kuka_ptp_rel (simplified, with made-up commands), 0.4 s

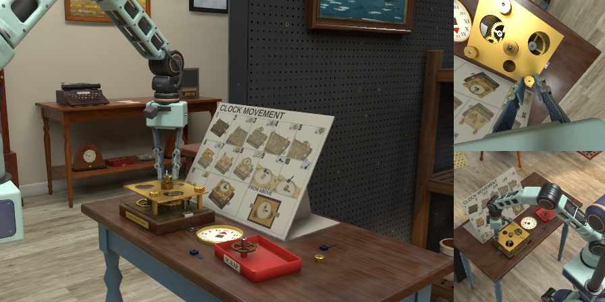R joints -35 43 -12 89 12 48 150, 525 258 100, 1 2 -100, -76 65 1, 24. Torso joints 331. Base. Camera -32 -847 395, 55 81 -19, 83 -56 1

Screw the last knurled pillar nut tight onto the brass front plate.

PTP_REL {A1 -0.08, A2 0.12, A3 -0.10, A4 -0.23, A5 -0.05, A6 0.27, A7 0.37}
GRIP(34.3)
